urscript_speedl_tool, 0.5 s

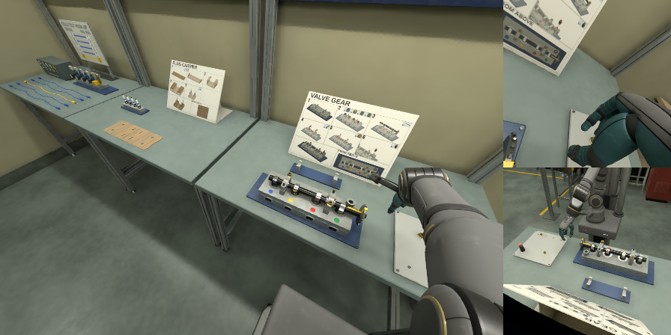R 429 472 300, -1 100 -1, 87 1 49, 14, tips 13 21 104, 13 58 105, 6 37 63. Base. Camera 597, 0 71 71, 100 0 0

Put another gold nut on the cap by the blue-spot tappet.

speedl(in_tool([-0.115, 0.114, 0.057, 0.00, 0.00, -0.73]), a=5)
rq_move(211)
set_thumb([0.000, 0.000, 0.000])
set_index([0.000, 0.000, 0.000])
set_middle([0.000, 0.000, 0.000])
set_base([0.000, 0.000, 0.000])
